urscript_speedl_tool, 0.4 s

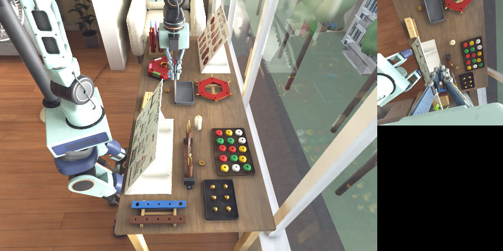R -40 537 723, 0 100 1, 100 0 3, 4. Base. Camera 921, 2 75 66, 100 -2 0

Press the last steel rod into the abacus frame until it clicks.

speedl(in_tool([-0.155, 0.084, 0.159, 0.00, 0.00, 0.00]), a=5)
rq_move(255)
set_base([0.000, 0.000, 0.000])
